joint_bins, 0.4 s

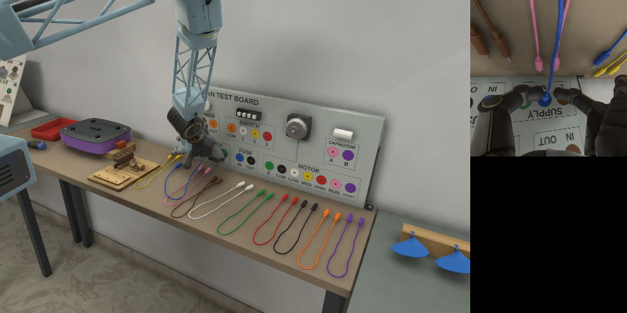R joints 40 66 30 109 0 -25 -121, 812 -138 52, 67 8 -74, 3 99 13, 16, tips 0 -21 157, 30 121 160, 0 19 160, -30 123 159. Torso joints 645. Camera -171 -590 601, 84 29 -45, 34 -94 2

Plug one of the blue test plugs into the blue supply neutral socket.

128 128 128 128 128 128 128 13 128 132 128 128 128 128 128 124 128 128 129 127 128
